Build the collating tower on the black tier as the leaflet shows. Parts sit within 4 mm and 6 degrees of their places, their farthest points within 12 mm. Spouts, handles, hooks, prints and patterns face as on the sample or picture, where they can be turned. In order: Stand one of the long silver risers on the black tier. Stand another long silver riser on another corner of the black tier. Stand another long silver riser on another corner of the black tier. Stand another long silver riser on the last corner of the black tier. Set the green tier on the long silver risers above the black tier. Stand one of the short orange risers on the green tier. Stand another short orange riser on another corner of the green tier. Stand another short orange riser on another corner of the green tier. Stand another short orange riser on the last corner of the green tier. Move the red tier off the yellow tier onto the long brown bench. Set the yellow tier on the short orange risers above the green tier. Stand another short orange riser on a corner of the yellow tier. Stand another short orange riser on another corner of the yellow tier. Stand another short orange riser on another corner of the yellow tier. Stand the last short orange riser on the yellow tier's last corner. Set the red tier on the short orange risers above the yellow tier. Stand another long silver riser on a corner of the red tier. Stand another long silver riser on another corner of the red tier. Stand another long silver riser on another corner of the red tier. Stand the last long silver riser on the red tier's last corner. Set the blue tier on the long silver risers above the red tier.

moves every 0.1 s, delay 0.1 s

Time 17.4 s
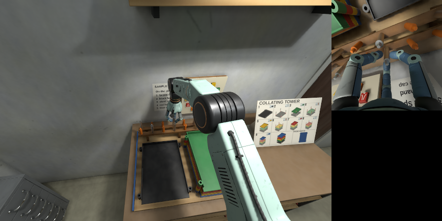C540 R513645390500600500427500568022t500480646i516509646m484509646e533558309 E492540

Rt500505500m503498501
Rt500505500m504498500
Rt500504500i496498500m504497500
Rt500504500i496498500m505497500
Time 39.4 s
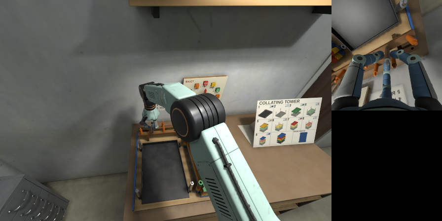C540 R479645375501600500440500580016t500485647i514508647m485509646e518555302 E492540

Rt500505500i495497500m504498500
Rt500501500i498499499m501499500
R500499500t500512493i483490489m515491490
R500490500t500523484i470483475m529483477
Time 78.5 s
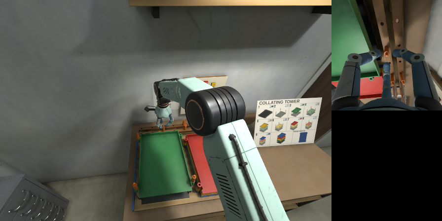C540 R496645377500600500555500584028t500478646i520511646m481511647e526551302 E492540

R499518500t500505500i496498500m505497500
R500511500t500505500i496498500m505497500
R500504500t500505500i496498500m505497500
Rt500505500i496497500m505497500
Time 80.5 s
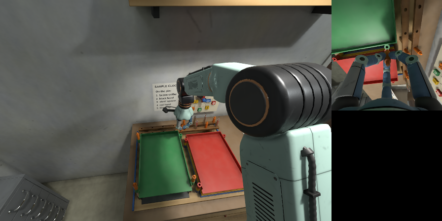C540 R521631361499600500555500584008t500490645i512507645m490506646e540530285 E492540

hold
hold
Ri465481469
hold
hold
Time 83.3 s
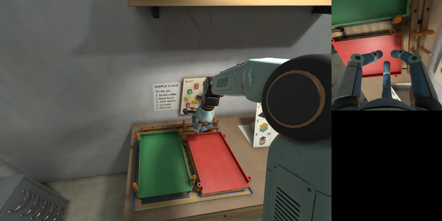C540 R547629352488599500549506587023t500481646i517510647m483510646e552524277 E492540

R551522484499497507500
R551522484499497506500
R550521484500496506500
R550522483500496506500
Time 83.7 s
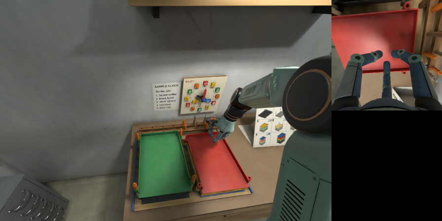C540 R568638345477597499544511589023t500481646i517510647m483510646e562527280 E492540

R549522484499496506500
R545521486499496506500
R533519489
R519517493500499502500
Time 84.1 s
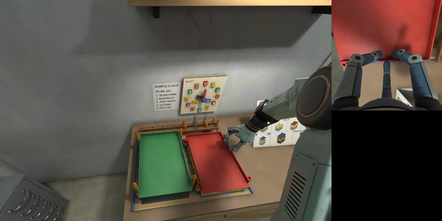C540 R588647338468595497537516591023t500481646i517510647m483510646e573533285 E492540

R508510497
hold
hold
hold
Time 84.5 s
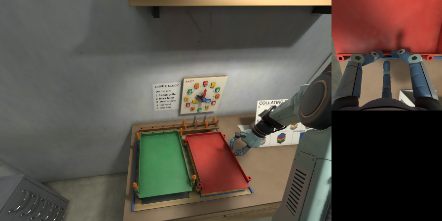C540 R591651337466594497537516592023t500481646i517510647m483510646e576534286 E492540

hold
R497508505
R494516508499499499500
R495520506
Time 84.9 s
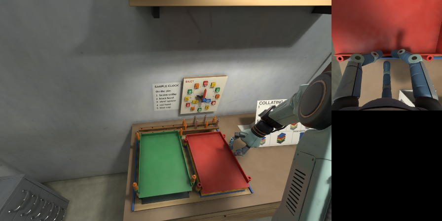C540 R590653339467594496536516592023t500481646i517510647m483510646e576536289 E492540

R498519503500500500500
R500512500
hold
hold
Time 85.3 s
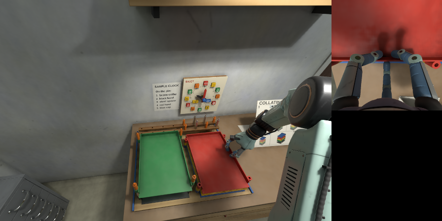C540 R590660340467594496536517592023t500481646i517510647m483510646e577539291 E492540

hold
Rt500504501i495497500m504498501
hold
Rt500505500i495497500m504497500
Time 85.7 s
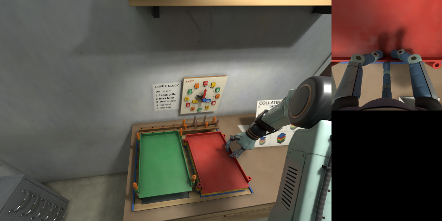C540 R590659340467594496536517592018t500483647i514509647m485509647e577539291 E492540

Rt500506500i495497500m505497500
Rt500506500i495497500m505497500
Rt500506500i495497500m505497500
Rt500507499i494497499m501499499
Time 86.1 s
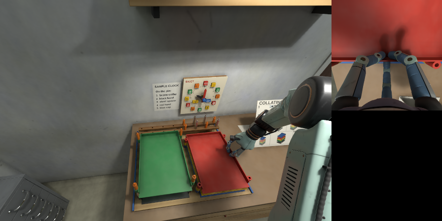C540 R590659340467594496536517592008t500488648i510505647m489507648e577539291 E492540

Rt500508499i494497499
Rt500509496i491495495m511493494
Rt500519488i478488483m526484483
Rt500528478i468482468m537477467
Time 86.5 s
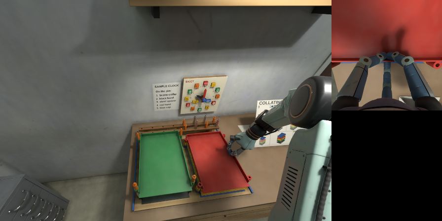C540 R590659339467594496536517592002t500492647i506503646m490507647e577539291 E492540

Rt500530476i466481464m539476462
Ri467482466m538477463
Rt500529478
hold
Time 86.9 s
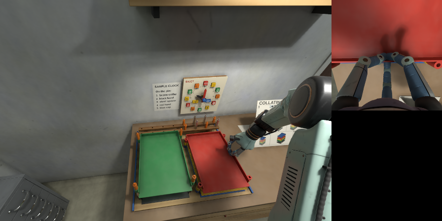C540 R590659340468595496537516592000t500494646i505502645m491507647e577539291 E492540

hold
R501495500500501501500
R503490500500502502500
R504483501500503502500
R505479501500504502500
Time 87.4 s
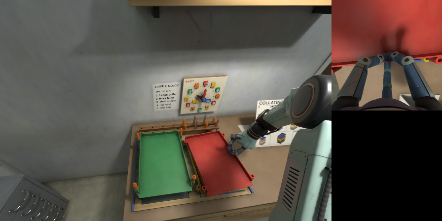C540 R591656340467594497539516591000t500494646i506501645m491508647e576537289 E492540

R504481500499504503500
R504486500499503503500
R502492500
hold
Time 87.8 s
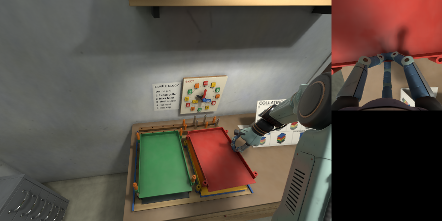C540 R592650340466594498543517589000t500494646i506501645m491507647e576535287 E492540

R500499500
hold
hold
hold
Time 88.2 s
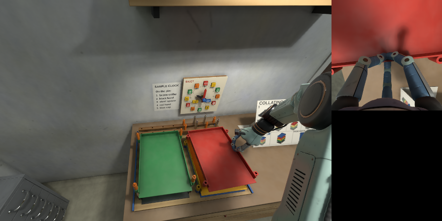C540 R592650340466594498543518589000t500494646i506502645m491507647e576535287 E492540

R502497499
R505496498500501502500
R511494496
R519494494
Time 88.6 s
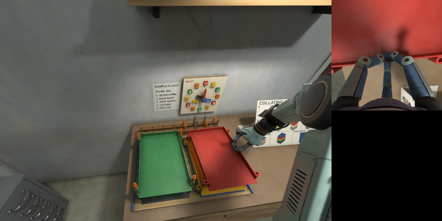C540 R594649339465594498543518588000t500494646i506502645m491507647e577535286 E492540

R530495491500502501500m537476463
R539498487
R546501485499502501500
R549503484499503501500
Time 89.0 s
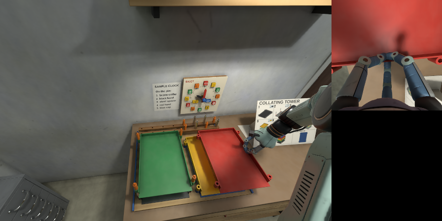C540 R610648334465594499546518587000t500494646i506502645m491507647e585537284 E492540

R550504484500503501500
R551504483500503501500
R550503484499503501500
R550504484499503501500
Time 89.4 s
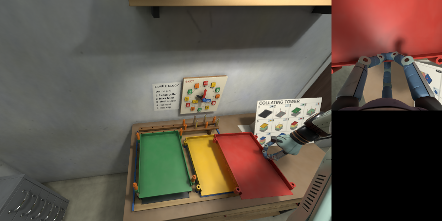C540 R632650327465594500550518585000t500494646i506501645m491507647e597543283 E492540

R550505484500503500500
R549507484500503500500
R544513485
R538520487500502501500
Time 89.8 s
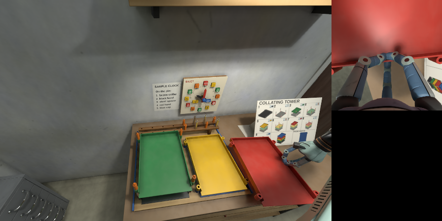C540 R653654320466594502553518583000t500494646i506502645m491507647e610552281 E492540

R528527491
R517531495
R509530497
R503524499
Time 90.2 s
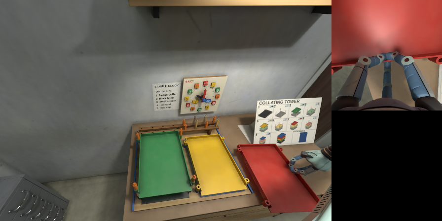C540 R662666317465594502554518582000t500494646i506501645m491507647e618563281 E492540

R500515500
R499508500500501501500
R500507500
R500508500
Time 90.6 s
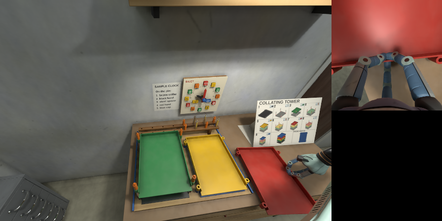C540 R662672318466594502555518582000t500494646i506501645m491507647e619566282 E492540

R500508500
R499506500
R499504500
hold
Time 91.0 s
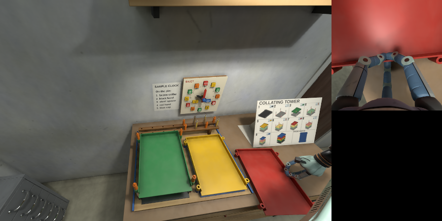C540 R662675318466594502555518582000t500494646i506501645m491507647e620568282 E492540

hold
R500500499
R500501499
hold
hold
R500499500
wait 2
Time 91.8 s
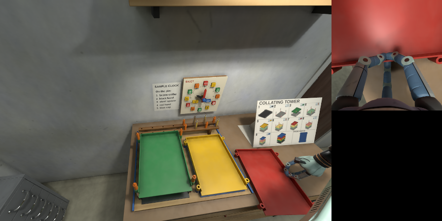C540 R662675318466594502555518582000t500494646i506501645m491507647e620568282 E492540

hold
R500500500500500500500t500518488i477488482m525484481
R500501500t500503499i496498498m505497498
Rt500498500i502501500m499501500
Rt500496500i503503500m497502500
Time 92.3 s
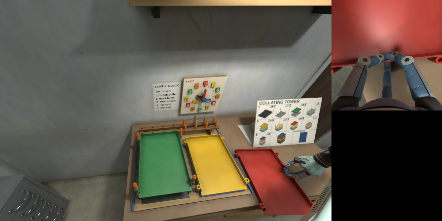C540 R662675318467594502555518582003t500492647i508502646m491508647e620568282 E492540

Rt500492499i507506500m493504500
Rt500489499i510509500m489505500
Rt500491500i510509500m488505500
Rt500496501i506505501m488504501
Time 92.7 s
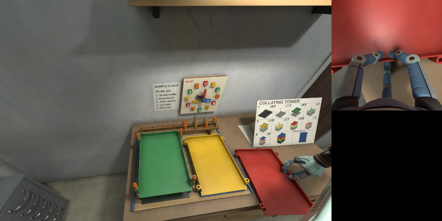C540 R662675318466594502555518582021t500481646i516509646m485510645e620568282 E492540

Ri501501501m490504502
Rm491503503
R500500500m491503503
Rm491503504
R500497500
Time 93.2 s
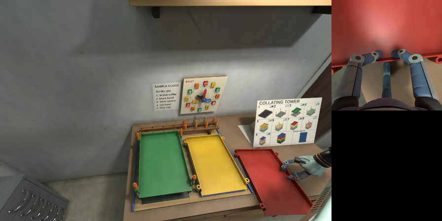C540 R662675318466594502555518582025t500480647i518510647m481511645e620568282 E492540

R500487500
R499476500m495503503
R494464502500499500500m505498500
R484463505500498500500m508497499
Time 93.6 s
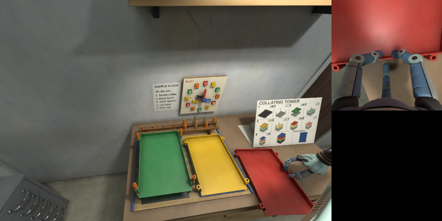C540 R662668318466594502555518582030t500480647i517510647m474514648e617562281 E492540

R467477509500497500500
R454491513500496500500
R449496515500496500500m502499499
R448496515500496501500
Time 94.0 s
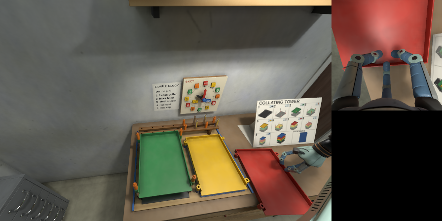C540 R646659322467594501551517584025t500480647i517510647m482511647e605550283 E492540

R449496514500495501500
R450496514500495500500
R449496514500496500500
R449496514500496501500
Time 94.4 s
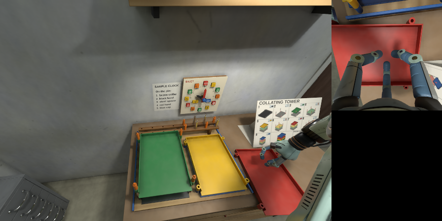C540 R624657328467594499545517588024t500480647i517510647m482510647e592542286 E492540

R449496515501496501500
R450496514501496501500
R451497514500496501500
R457499512500496500500
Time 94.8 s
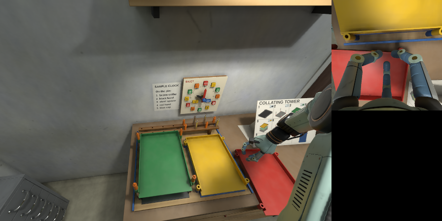C540 R602656334467594497540517590024t500480647i517510647m482510647e581537288 E492540

R472504508
R484507504500499501500
R494505502500499501500
hold
